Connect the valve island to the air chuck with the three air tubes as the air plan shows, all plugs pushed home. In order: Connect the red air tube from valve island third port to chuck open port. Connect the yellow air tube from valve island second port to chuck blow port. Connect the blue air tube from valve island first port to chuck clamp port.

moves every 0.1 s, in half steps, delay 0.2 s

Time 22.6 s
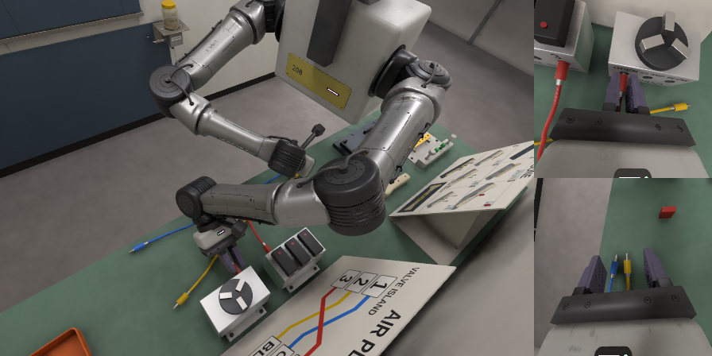C553 R545666390538572558584500446059e456623400 L502668308550562440423500436013e546596314

hold
L515498480
hold
L510498486
L506500492
L504500494
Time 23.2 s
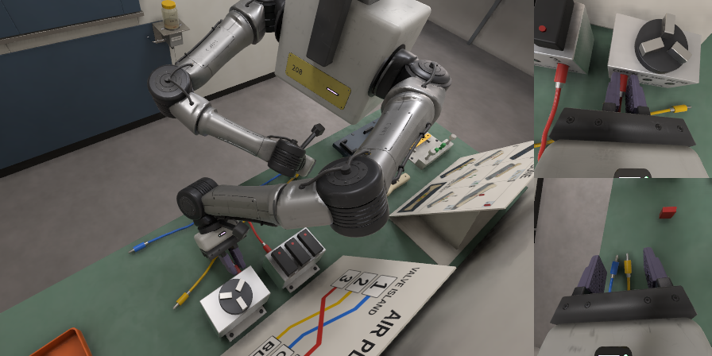C553 R545666390538572558584500446059e456623400 L503668307550563440423500436013e546596313

hold
hold
L502500498500500500500
hold
hold
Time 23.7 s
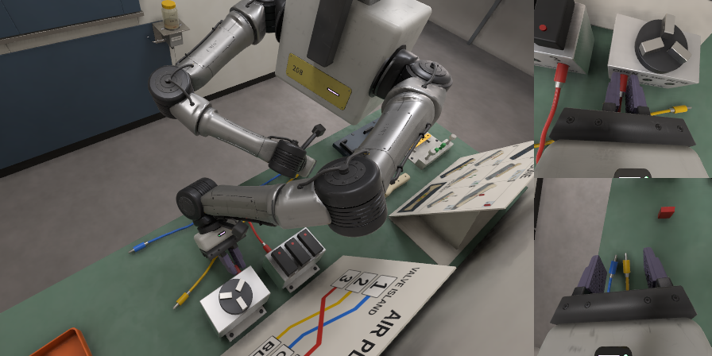C553 R545666389538572558584500446059e456623400 L503668307550562440423500436013e545596314

hold
L500500500
hold
hold
hold
L500500500500500500514
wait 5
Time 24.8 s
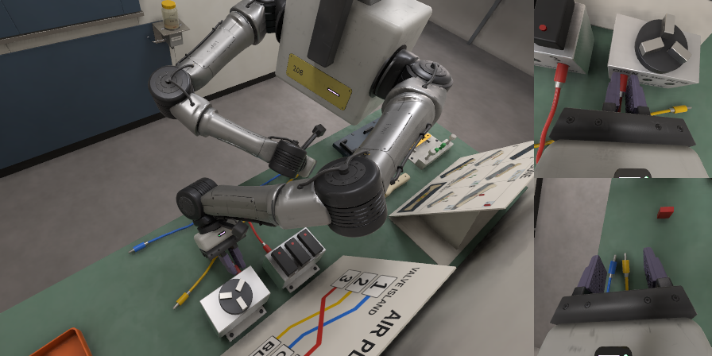C553 R545666389538572558584500446059e456623400 L503668307550562440423500436017e545596314

hold
L500486500
L498464502498500498505
L486450500498508500500
L472450495500518502507
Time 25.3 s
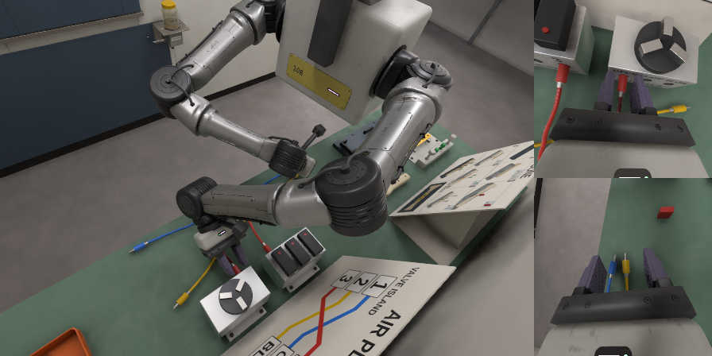C553 R545666389538572558584500446059e456623400 L502663308550561439423500437032e546594314

L464466487504528502500
L461484479504534502507
L461498477504536502500
L461502479504536502505
L463502481504538502500
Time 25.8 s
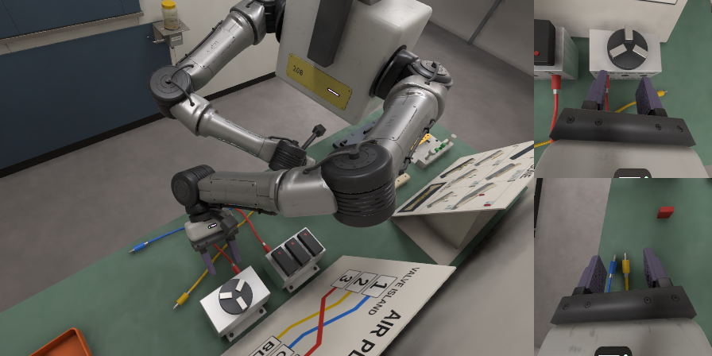C553 R545666389538572558584500446059e456623400 L494658304533564430410500457046e546588314

L463500481504538502503
L465500481504536500500
L467500483504536500500
L469502483506538500500
L471502483506538500504
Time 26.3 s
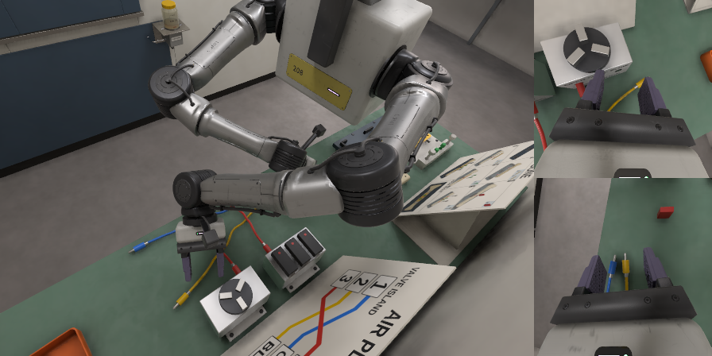C553 R545666389538572558584500446059e456623400 L484658299509566426401501488054e548586313

L473502483504536500500e514490492
L474500485504536500500e518488491
L476500489506536500500e520492489
L478500489506536500500e524494487
L482500489504534500500e520496489
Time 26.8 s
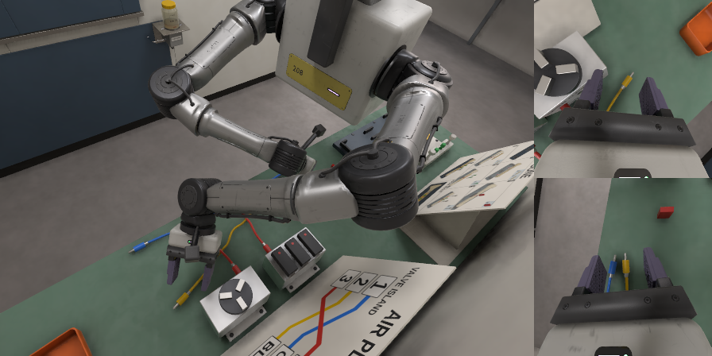C553 R545666389538572558584500446059e456622400 L477658295483570431403501524058e552584311

L484500491504532500500e522494489
L488500494504526500500
L494500496502516500500
L498500500500508500500
L498502500
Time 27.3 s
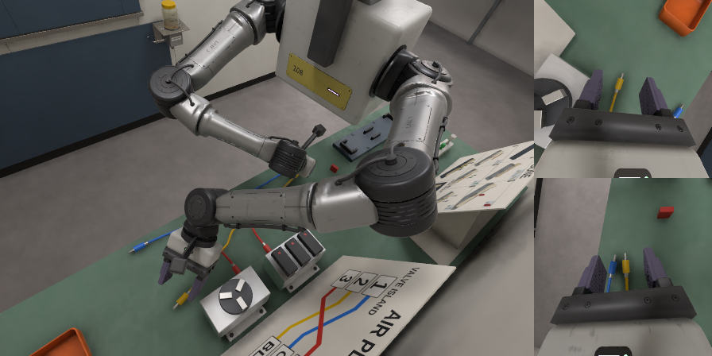C553 R545666389538572558584500446059e456623400 L474658293469572438411500545058e557583308

hold
hold
hold
R500500500500498500461 L500500500500500500472
hold
hold
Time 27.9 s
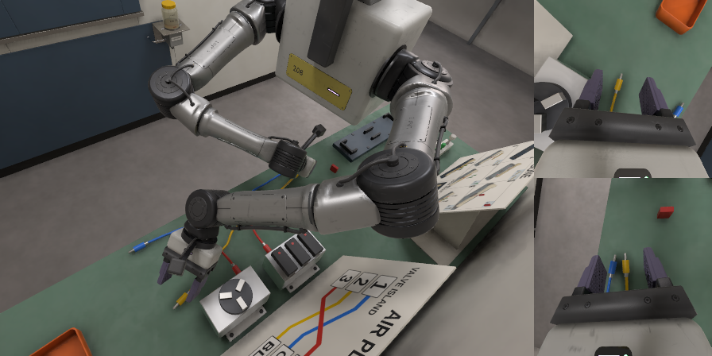C553 R545666389538572558584500446059e456623400 L473659293468572438411500546058e557583308

hold
hold
hold
hold
hold
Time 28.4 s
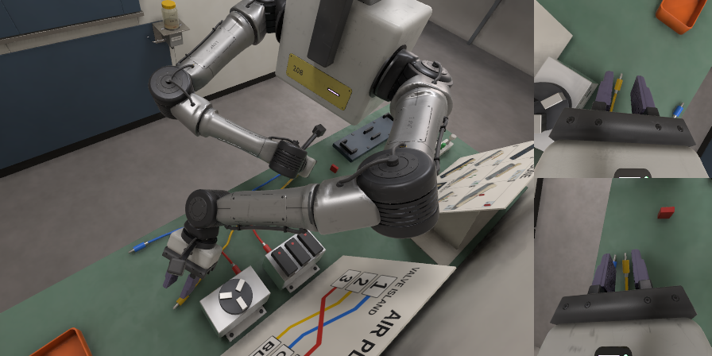C553 R545666389538572559584500446020e456623400 L473658293468572438411500546030e557583308

R500502500502502500500 L500504500
R498508498506504496500 L500522500496502502500
R496516496512508492500 L500542500490504506500
R494524494518510489500 L502560502486504508500
R492528492518510487500 L500564504484502507500e484548505
R494530494512508490500 L500554502488502506500e482540507
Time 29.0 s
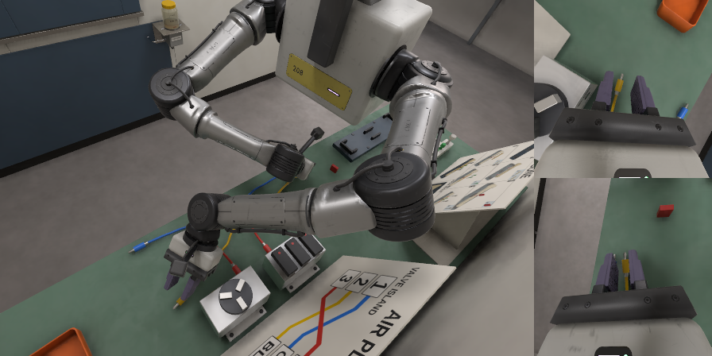C553 R545669388544565562582500442020e455627402 L473666293465567435412500547030e556589308

R498530496506504494500 L498536502494502504500
R500524498 L500524498498500502500
R502520498 L502520498
R500514500 L502514500
R500510500 L500508502
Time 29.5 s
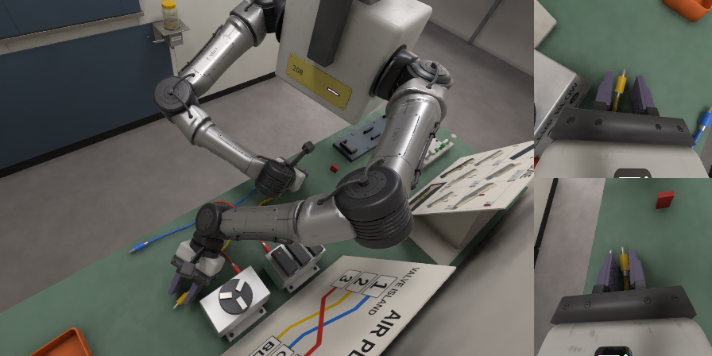C553 R544675387549558565580500439020e456634405 L473675293463562431412500548030e553597309

hold
hold
R500504500500500500480 L500502500500500500470
hold
hold
hold
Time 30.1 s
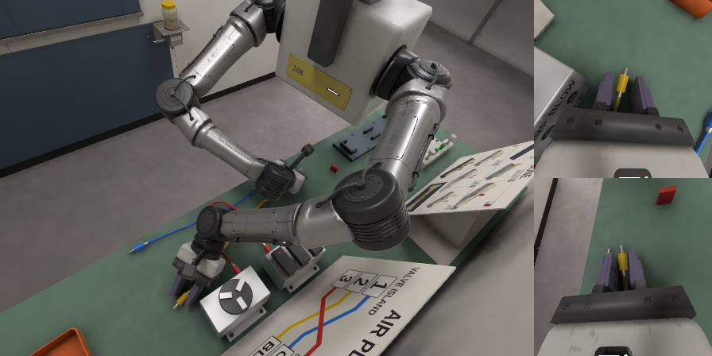C553 R544676387549558565580500440019e456634405 L474677293462562431412500548030e553597309

hold
hold
R502500500498500502500
R500490498492502506500 L500492500504500496500
R500476498484502511500 L502482500510500494500
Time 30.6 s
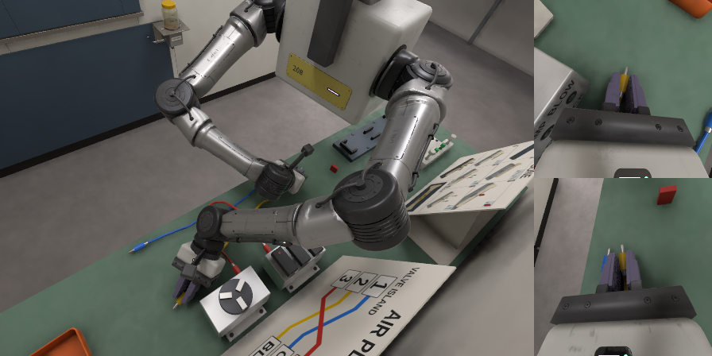C553 R544676387549558565580500440012e456634405 L473677293462562431412500548013e553597309

R500462494479508517500 L500466500514496492500
R502456490479516517500 L500458502518492491500e502460500
R502462488486528514500 L498460506516486493500e494462506
R502472488492534508500 L496466508514480494500
R500478486496538506500 L496474508510476494500
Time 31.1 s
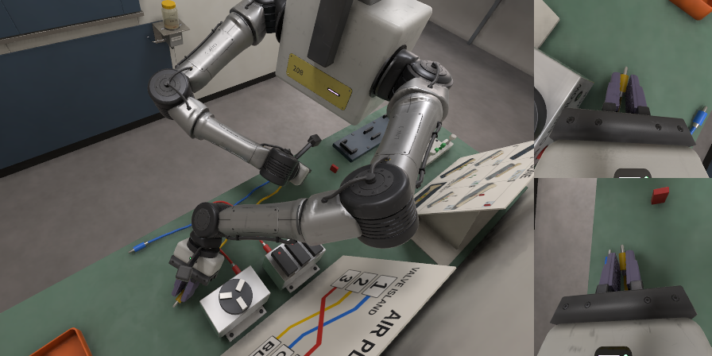C553 R544669386546573551574500433012e452623403 L474670293469571437411500545013e554590309

R501480482496538504500e478476513 L496476508508474496500
R499482480498538504500e478474513 L496480508506474498500
R497484480498538504500 L496482508504474498500
R495486476498540502500 L498486510502474498500
R493488474500540500500 L500488510502472500500
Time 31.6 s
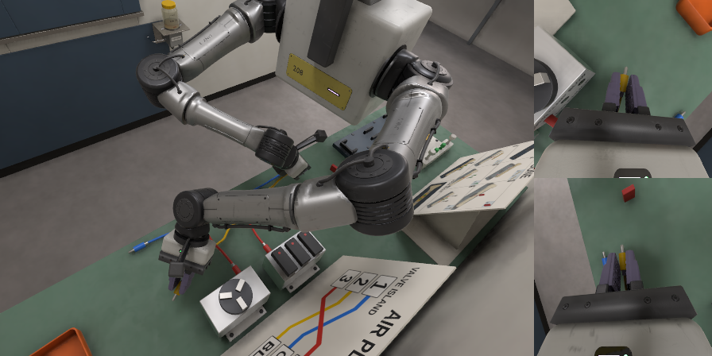C553 R544663381557577529545500411012e447617406 L472663296486577438402500522013e549587312

R491490472500538500500 L502490508500472500500
R491492470500538500500 L502490506498472500500
R489494468500538498500 L502494506498474500500
R487496466500538496500 L504496508498474500500
R485496464500538496500 L506498508496474500500
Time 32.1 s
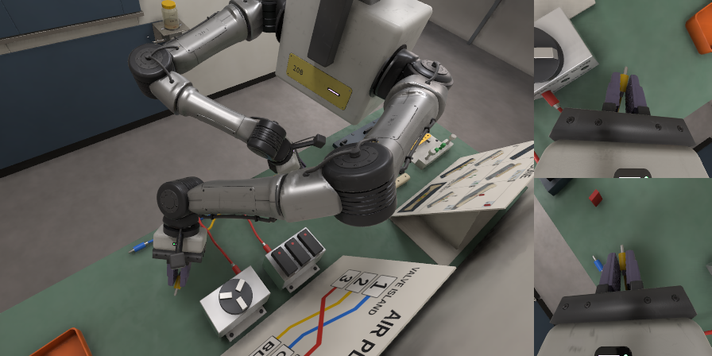C553 R542661374564577508511500401012e442615410 L473660298502577437400500498013e544588315

R483498461498540496500 L506498506494474500500
R481500459498540494500e488494514 L506498506492474498500
R479502457498538494500e490496512 L506500506492474498500
R477500455498538494500 L508502508494474498500
R476502453498538494500 L510502506492474498500
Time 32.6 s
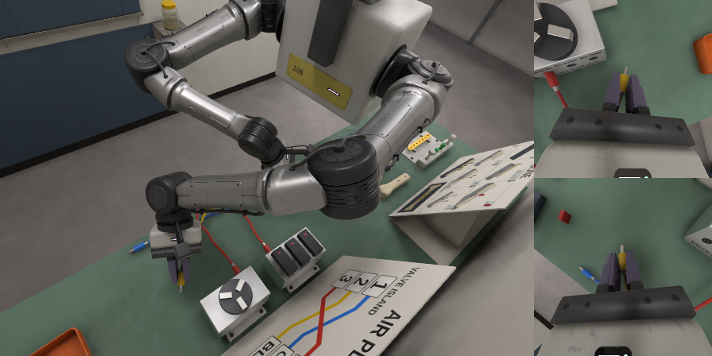C553 R538660363566574484477500403012e439614414 L474660300517574435403500475013e539590319

R474504451496538492500 L510504506492474496500
R474504451496538492500 L510504508492476496500
R472504449494538492500 L510504508492476496500
R470504447494538494500 L512506508492474496500
R466504447494538494500 L514510506492474496500
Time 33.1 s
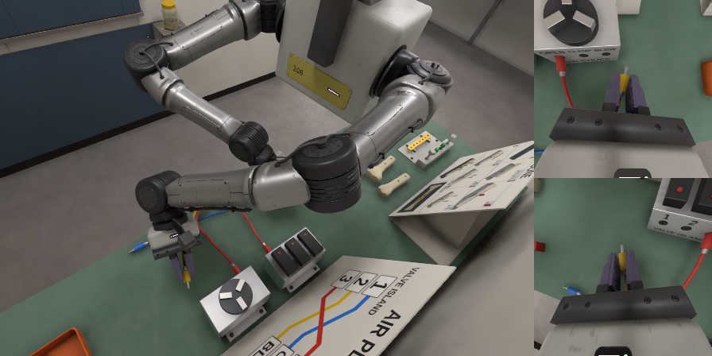C553 R532661352562569463448501414012e438619417 L476661301532569435410500455013e534594323

R464508447494538494500 L514516506492478496500
R470520447494534494500e512544508 L518526499494484496500
R478530449494526496500 L520532495496490496500
R491530462496514498500 L516526493
R499524478498506500500 L508516494
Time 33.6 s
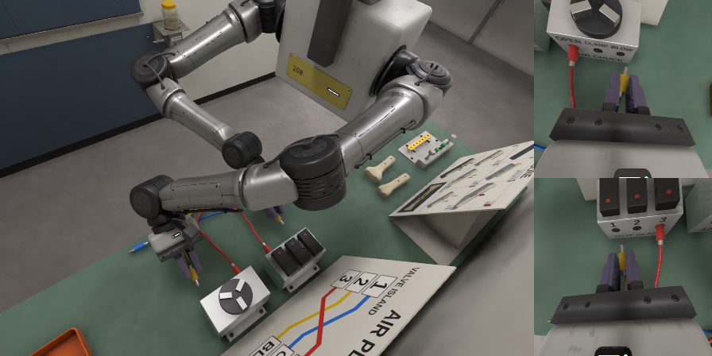C553 R524664338551564442424501435012e440630420 L480665302547564439421500439013e532600326

R500514490 L504508496
R500508496 L502504498
R500504498
hold
R500502500
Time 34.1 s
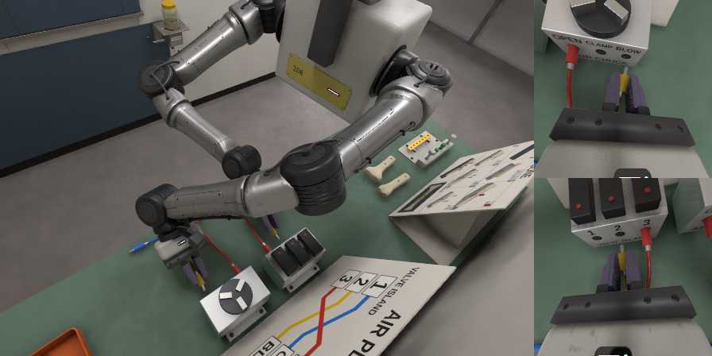C553 R523668334548563439421500438012e443633419 L482668301548563439421501439013e532601325

hold
hold
R502500498 L500500498500498502500
R508498492 L506500492500492502500
R515498484 L510500486500486502500
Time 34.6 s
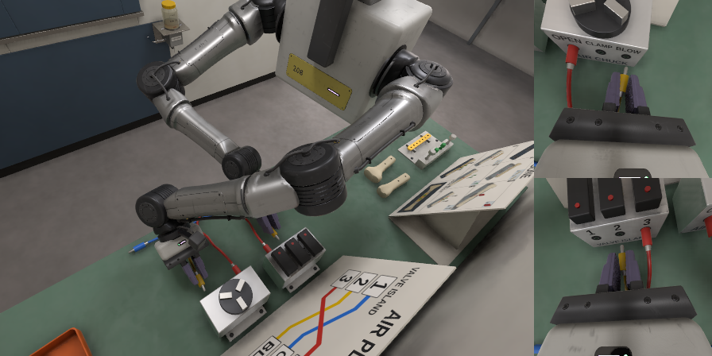C553 R523669333548563439421500438012e443633419 L482668301548563439421501439013e532601325

R515498480 L513500484500488502500
R513500484 L510500486502492502500
R508500488 L510502488502496500500
R508500490 L508502488
hold
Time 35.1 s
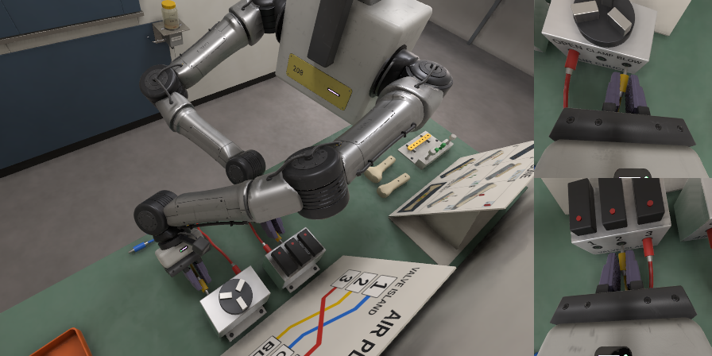C553 R527669330548563439422500438012e446634415 L485669298552565444427500432013e534602324

hold
hold
R508498490 L508498490
R513496484 L515496482
R517496481 L517496479
R517496481 L517496479
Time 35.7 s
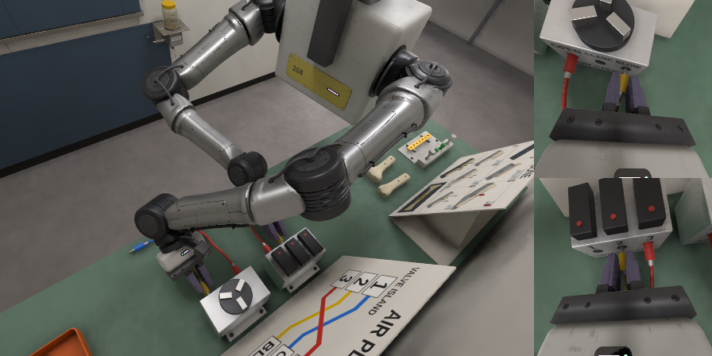C553 R527669329548563439421500438012e447633413 L486669297552565444427500432013e535601322

R519496479498500500500e513494482 L519496477
R521494477 L523496475
R519494479 L523496475
R519494479 L519498477
hold
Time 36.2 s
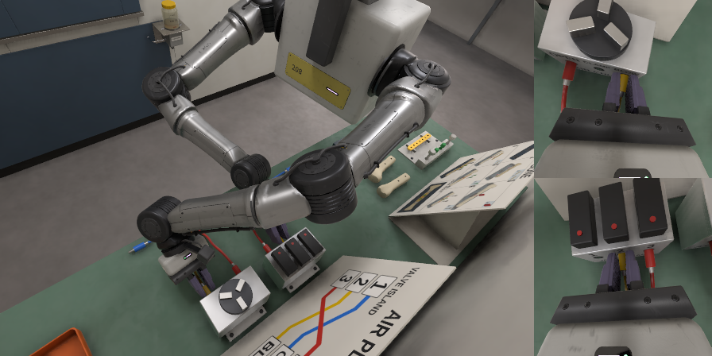C553 R528668327547565440421500438012e449632410 L487668295551566444426500433013e537600320

R519496481
R510496488 L510498486
R504498496 L504500494
L504500496
R504500496
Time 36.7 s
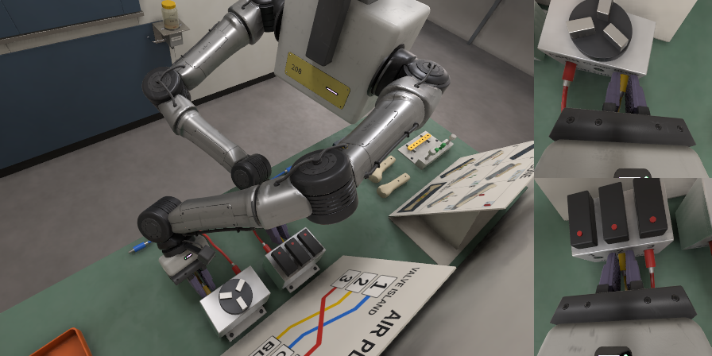C553 R528668327547564440421500438012e448632411 L487668295551566444426500432013e536601321

hold
hold
R502500498500500500500 L502500498500500500500
hold
hold
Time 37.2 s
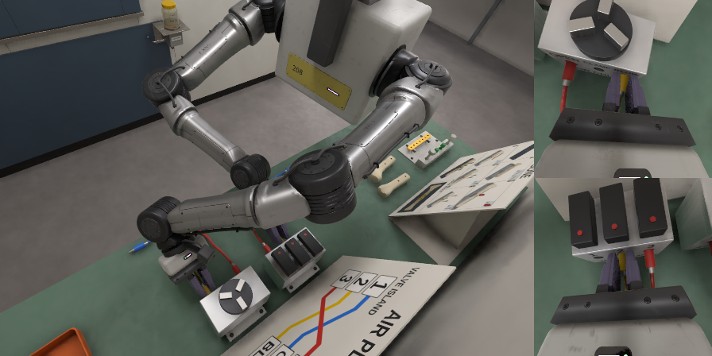C553 R528668327548563439421500438012e448633412 L487668295552565444427500432012e536601321

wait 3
R500500500
L500500500
R500500500500500500514 L500500500500500500515
L500500500500500500514
hold
hold
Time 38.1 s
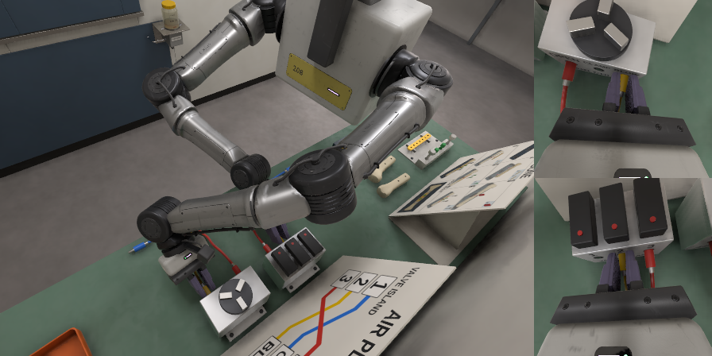C553 R528668327547563439421500438012e448633412 L487668295551565444427500432019e536601322

hold
hold
R500494500 L500494500
R498476504 L498474504498500498500
R498458510500496498500 L492454506498504500500
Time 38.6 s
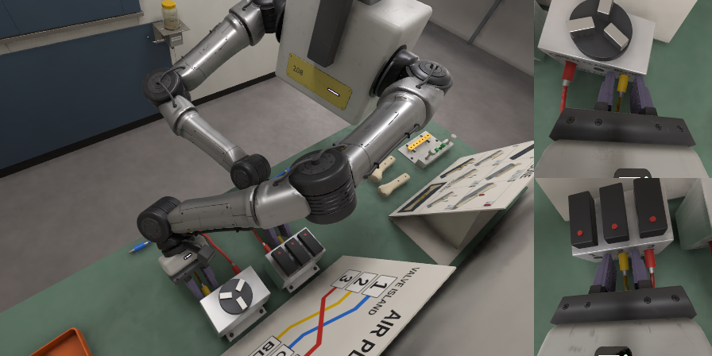C553 R528668327548563439421500438026e448633412 L487668295551565444427500432026e536601322

R505452524500486500500 L478452505500516500503
R517460539500476500505 L468464499502528500505
R526478547502468502500 L464484497502536500500
R530498549502466502507e488462496 L464498495502538502507
R530506547502464502500 L464506497502538502500
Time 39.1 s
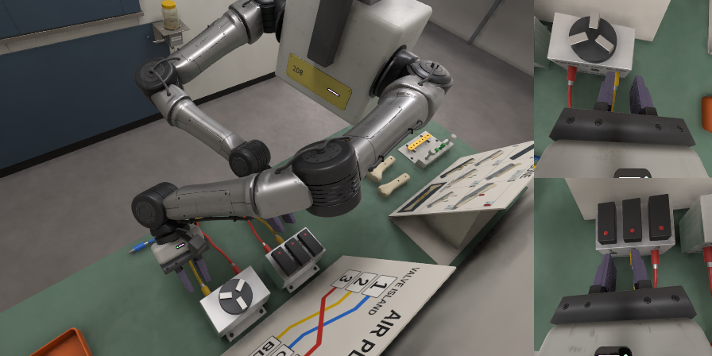C553 R532659336557564449434500425029e444624412 L480659295539565435414500449033e536594321

R528506549502464502503 L464506499502540502503
R526506551502464502500 L462508503502540500500
R524508553502464502500 L462506505502540500503
R522506553502462502500 L460506509504540500500
R518506555502462502505 L460506511504540502500
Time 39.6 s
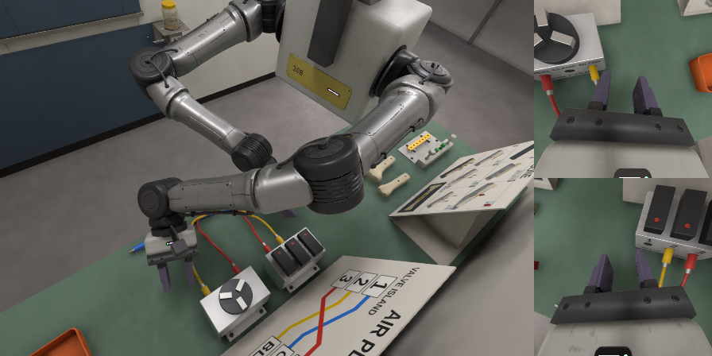C553 R538660347568566468457500409036e442619411 L472661296516566427402500478039e536592321

R516508555502464502500 L462508515502538502500
R512508554500464502503 L461506519502538500505
R510506554500464504500 L461506523502540500500
R508506554502464504503 L461506523502540500503
R506506552502464502500 L463508525502540500500e502492500
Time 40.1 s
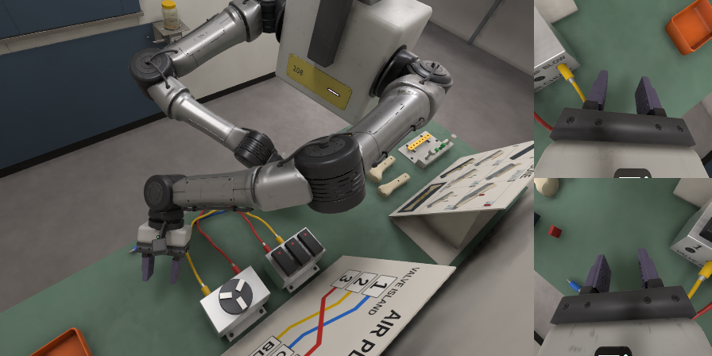C553 R542662361573568491489499401044e442621413 L461662300490568428401500513044e536591321

R504508552500464502500 L465508529504538500500
R500506554500464504500 L467506533504538500500
R496506554500464504505e500500500 L467506537502540500505
R494506550500464502500e500500500 L469506537502540498500
R492508550500464502503e500496498 L471506539502538498503
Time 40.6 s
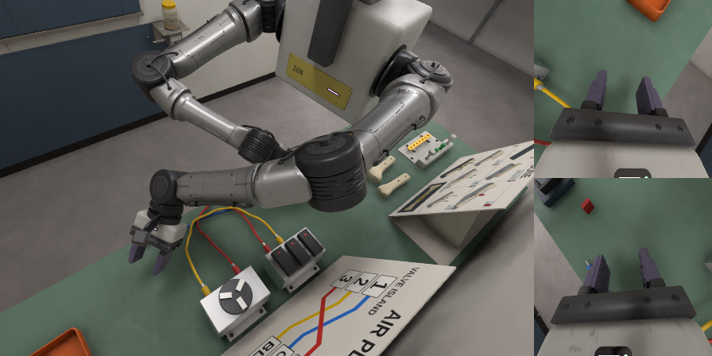C553 R542664377570570517524500403052e442622413 L451664308464570438413500550052e537590321

R490508550500464502500e500496498 L473506543502540498500
R488506548500464504500e502500498 L475506543502540500500
R489506542500468504500e502502498 L479506541502536500500
R489504534498472502500e502500498 L483506537502530498500
R491504524498480500500e500496498 L489504528502522498500
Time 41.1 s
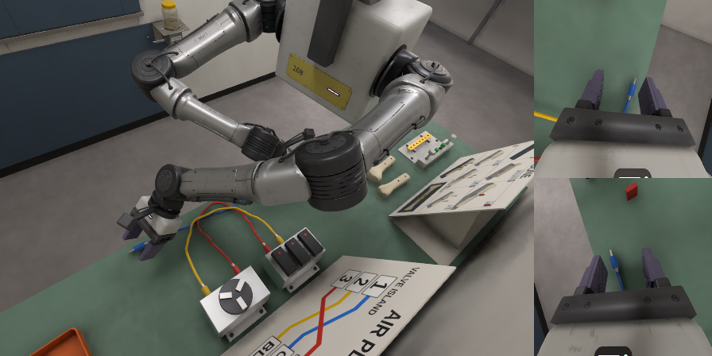C553 R540665388561571535550500414055e442622413 L445665318448571453433500574055e537590321

R494502514500488500503e500500500 L493500516502514500503
Re502500498 L498500506500506500500
R500500502 L500500502500502500500
hold
hold
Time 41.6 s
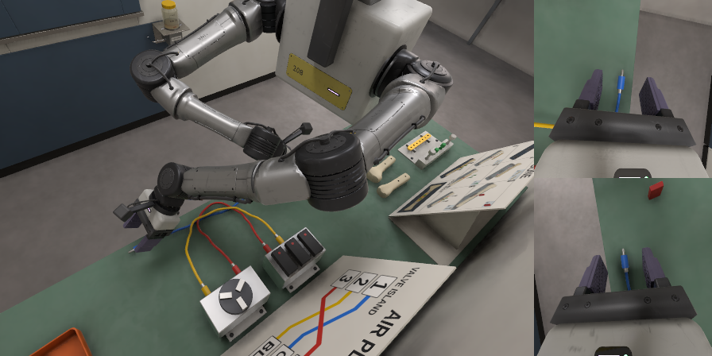C553 R538666391557572541559500419058e442622413 L443666322443572460442500581058e536590321

hold
L500500500
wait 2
R500518500504498494470 L498510500496500504470
R500534502510498488500 L496520500492500510500
R502542504510498486500 L498528502490500514500
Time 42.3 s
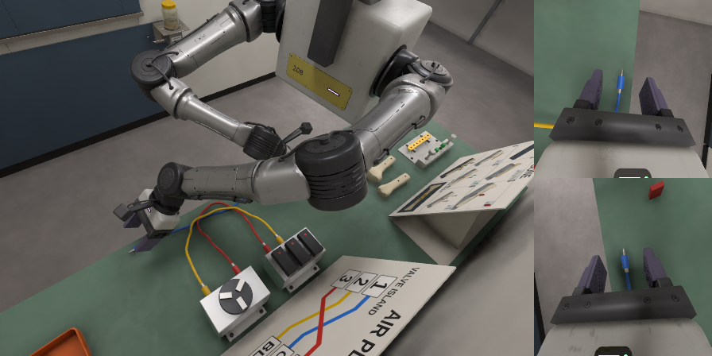C553 R538667391557571542559500419058e442623413 L443666322443571459442500581058e536591321

R500536502508500490500 L498530502489498516500
R500528500 L498528500492498514500
R500520500 L498524498494500508500e496526504
R500514500 L500520498e496516504
R500510500 L500518500e496514504
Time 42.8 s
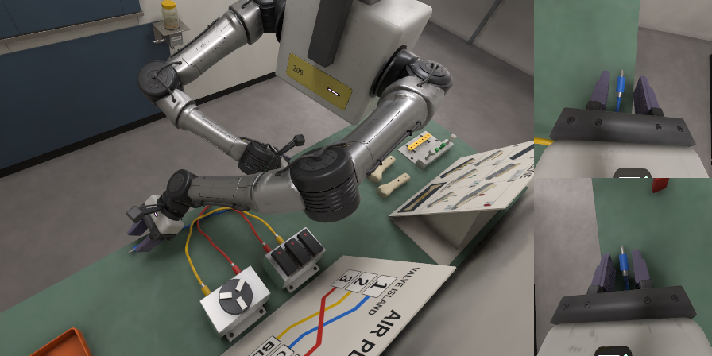C553 R538676392562564546559500420028e444631416 L443674322436561453441500581028e536600321

R500506500 L502516502e496510504
L500510502
hold
hold
R500502500500500500472 L500502498500500500472
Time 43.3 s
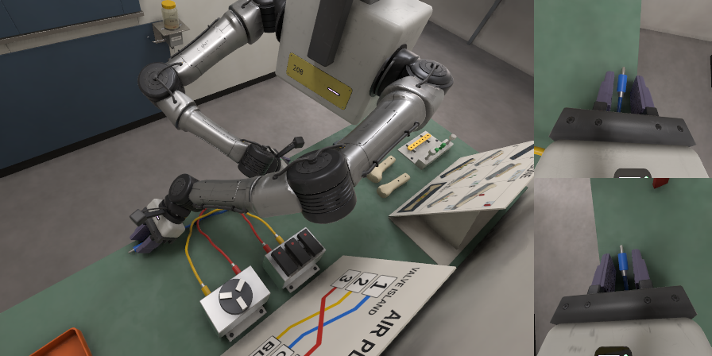C553 R538677392562564546560500420028e444632416 L443677322436561453441500581028e536601322

hold
hold
hold
hold
hold
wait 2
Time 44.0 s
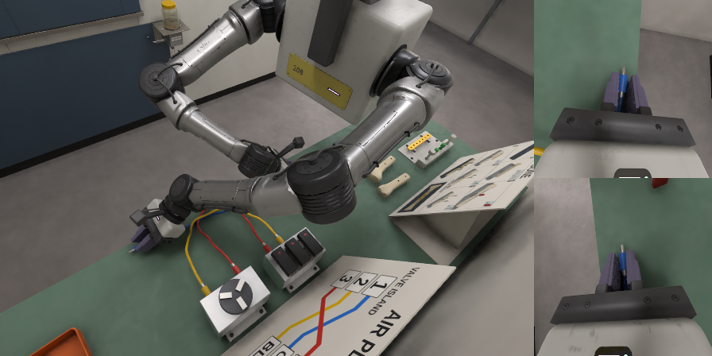C553 R538677391562564546560500420013e444632416 L443677322436561453441500581013e536602322

R498498502 L500500500
R498480502498500504500 L500480502504500496500
R500458500496500508500 L500456502506500490500
R500438498492500510500 L500434500508498486500
R498432496492502510500 L502432496511496484500e502428502
R502438492492514512500 L506438492512486486500
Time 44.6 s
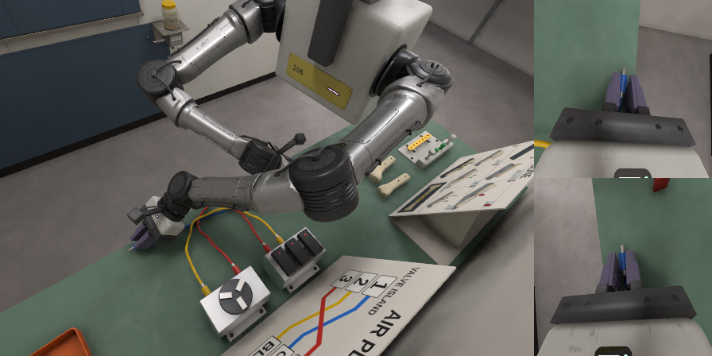C553 R538671392560567544559501420012e443626415 L443671323438565455441500581012e536594321

R506450486494524512500 L512450488510474488500
R509464480496532510500e490456496 L517468485508466490500
R509476478496536506500e492466500 L519478483506462492500
R507484478498538506500e490472504 L521486485504462496500
R505488476498538504500e492476504 L520488487504462498500
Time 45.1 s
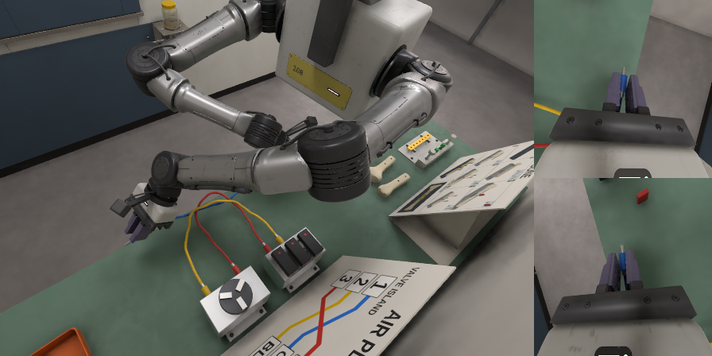C553 R540658388560575527541500409012e440614413 L446658319457575450424500565012e536584323

R503492472498538504500 L525492485502460498500
R501494470500538502500 L527494485502460498500
R499494468500538500500 L529496485500460500500
R497498466500536498500 L531498485498462500500e494494508
R497502462500536496500 L534502487496462500500
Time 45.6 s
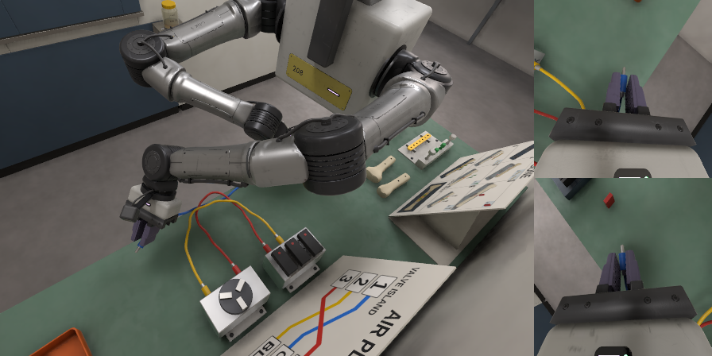C553 R540655380563577505508501400012e438609414 L453655315477577440406499535012e534584324

R495504460498538496500 L534502487496462500500
R493506458498538496500 L536506489496460500500
R491506458498538494500 L538506489494462500500
R489508454498538494500 L540508489492462500500
R489508454496538492500 L542508489492462500500
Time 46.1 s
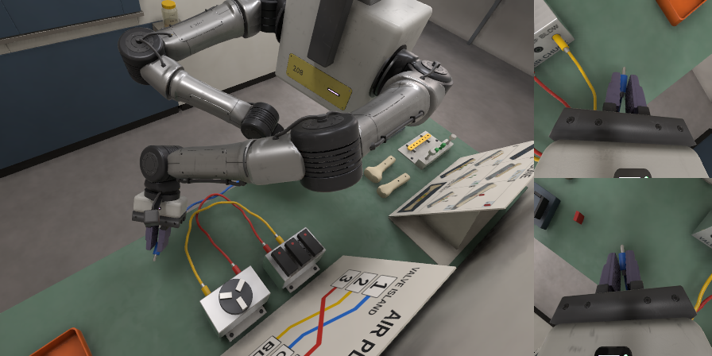C553 R539656371565575486478500402012e437611415 L461656313497575434400500505012e533584326

R488510452496536492500 L544510489492462498500
R486512450494536492500e504536508 L546512491490462496500
R482512445494536492500 L548512494490462496500
R482512445494538492500 L548512494490462498500
R478512445492538492500 L550512494490462496500
